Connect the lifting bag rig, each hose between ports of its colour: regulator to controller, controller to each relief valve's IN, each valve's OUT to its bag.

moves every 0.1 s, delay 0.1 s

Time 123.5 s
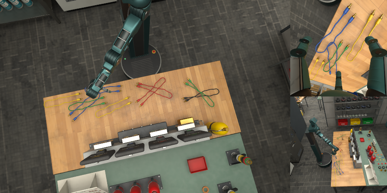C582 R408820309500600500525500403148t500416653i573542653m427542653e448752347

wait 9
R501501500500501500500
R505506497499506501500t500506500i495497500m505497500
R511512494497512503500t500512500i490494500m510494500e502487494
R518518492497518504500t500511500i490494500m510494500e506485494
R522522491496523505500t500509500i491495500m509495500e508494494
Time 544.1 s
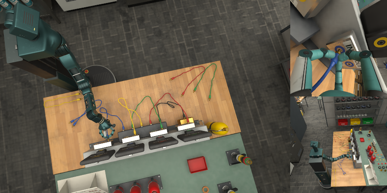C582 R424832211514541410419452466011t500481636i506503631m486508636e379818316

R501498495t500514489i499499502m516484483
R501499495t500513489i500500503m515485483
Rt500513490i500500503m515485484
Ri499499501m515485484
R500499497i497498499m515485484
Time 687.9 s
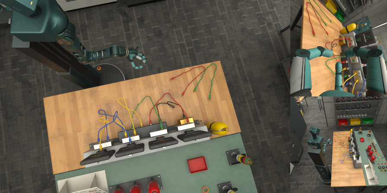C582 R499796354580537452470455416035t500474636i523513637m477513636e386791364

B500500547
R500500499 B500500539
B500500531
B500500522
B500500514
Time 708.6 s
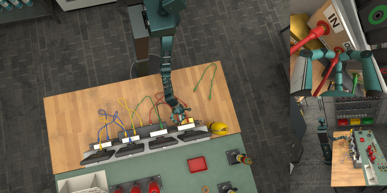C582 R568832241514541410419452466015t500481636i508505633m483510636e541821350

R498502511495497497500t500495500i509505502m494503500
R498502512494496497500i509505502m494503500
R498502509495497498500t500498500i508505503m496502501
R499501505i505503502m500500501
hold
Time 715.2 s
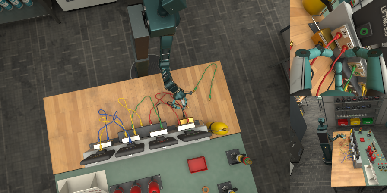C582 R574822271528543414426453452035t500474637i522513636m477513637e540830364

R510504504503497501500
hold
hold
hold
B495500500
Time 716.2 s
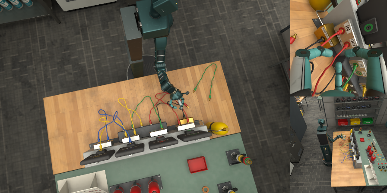C582 R565824270531547417428454447035t500474637i522513636m477513637e530830361

B487500500
hold
hold
hold
hold
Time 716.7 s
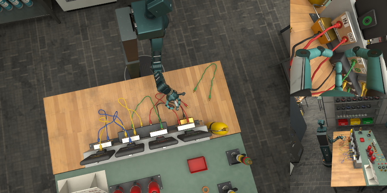C582 R561824269531547417429454447035t500474637i522513636m477513637e522829359

hold
R500500500
hold
hold
hold
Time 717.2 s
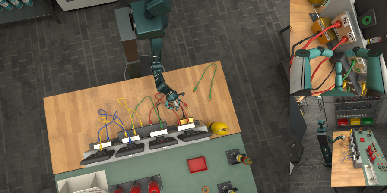C582 R560824269531547417428454447035t500474637i522513636m477513637e523829359

R508500509502498500500
R519501520505495501500
R531505529507493504500
R539510533509492505500
R542517531509492505500
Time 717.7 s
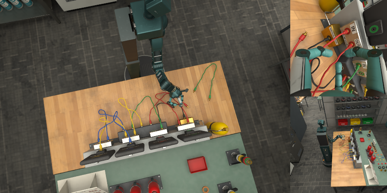C582 R570826278535554424434456439035t500474637i522513636m477513637e525830360

R542524527509493505500
R539531524510492505500
R534537520510492505500
R525544512510491505500
R516548504511491506500
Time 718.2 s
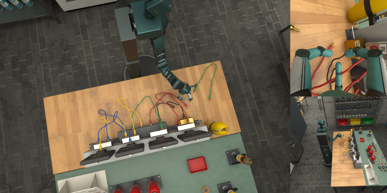C582 R591843292539570440448463423035t500474637i522513636m477513637e534830363

R506540496509492505500
R499529493507494504500
R497515495
hold
R499499500500500500500
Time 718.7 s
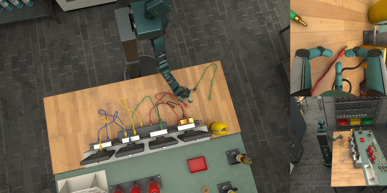C582 R593859291539580454459470414035t500474637i522513636m477513637e536828359

hold
R499501498
R498506490500498500500
R497511482500496500500
R498513481
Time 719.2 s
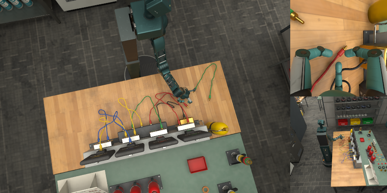C582 R592861288540580455461470413035t500474637i522513636m477513637e536827358

R500514484
R503514487
R505514490
R505510493
R504507495
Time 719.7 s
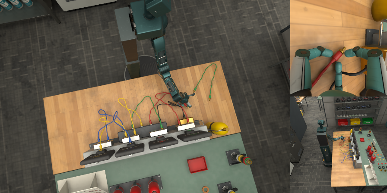C582 R593868281540580455463470412035t500474637i522513636m478513637e537823352

R502504497
hold
hold
R501502498t500505500i495497500m505497500
R501502497t500511500i490494500m510494500
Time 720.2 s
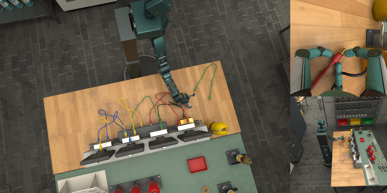C582 R594869280540580455462470412035t500474636i522513636m478513637e538822350

R501503497t500501499i498499499m502499499
R501503498t500502498i496498497m505497497
Rt500504497i493496495m507496495
R500503500t500506498m508495496
hold
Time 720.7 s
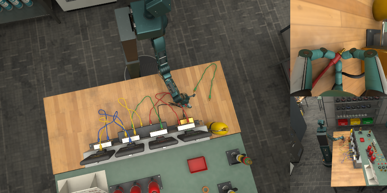C582 R594870279540580455462470412017t500481635i513508633m485509634e538822350

R500502500
R500499500t500505498
R500495500
R501491499t500506497i496498498m507496496
R501490499500499500500
R500491499
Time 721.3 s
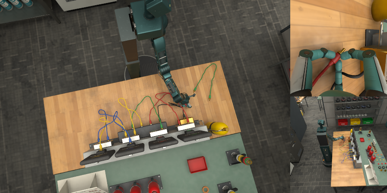C582 R594868279540580455462470412016t500482636i512507634m485509635e538822350

R500491499
R500490499
R501489499
R501491499
hold
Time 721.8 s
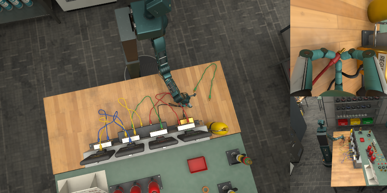C582 R594864279540580456463470412016t500482636i512507634m485509636e538821349

hold
hold
R511498507500502500500t500509495i492495495m511493493
R521493516500505500500t500511494i490494494m513492491
R522475519500509501500
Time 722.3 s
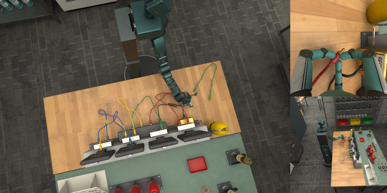C582 R597862282540580455460470413015t500482636i510506633m485508636e539822350

R518457516500512501500t500508495i496498498m509495493
R510446508498509497500
R502442500494504492500i500500501m510494493
R494442494491498489500t500509494i499499501m511494492
R489443490489494487500t500510493i497498500m512493491
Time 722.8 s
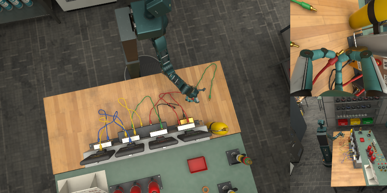C582 R603837286538574445447469421012t500482637i506504630m485508637e543822353

R482447486487494487500t500511492i496498498m514492489
R475452483487495488500i497498499
R467460478488498491500
R460466474489502493500i501500502
R457472473492506496500i502501503m513492489
